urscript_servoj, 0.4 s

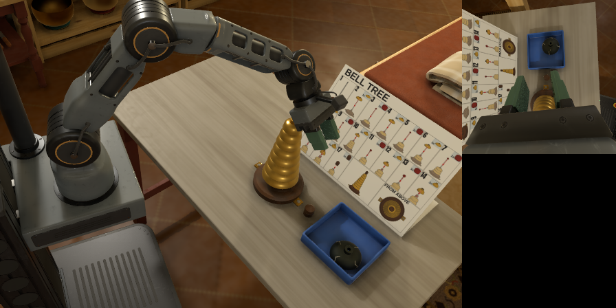R joints 11 29 88 -48 48 -95, 601 -208 1020, 27 -61 -74, -92 -39 -1, 39. Torso joints 458. Base. Camera 54 -736 1734, 33 58 -74, 91 -41 8
servoj([0.1883, 0.5022, 1.5360, -0.8403, 0.8323, -1.6574])
rq_move(150)
set_torso([0.458])
set_base([0.000, 0.000, 0.0000])

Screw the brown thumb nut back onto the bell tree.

servoj([0.3324, 0.7536, 1.2877, -0.2703, 0.9244, -2.1107])
set_base([0.000, 0.000, 0.0002])
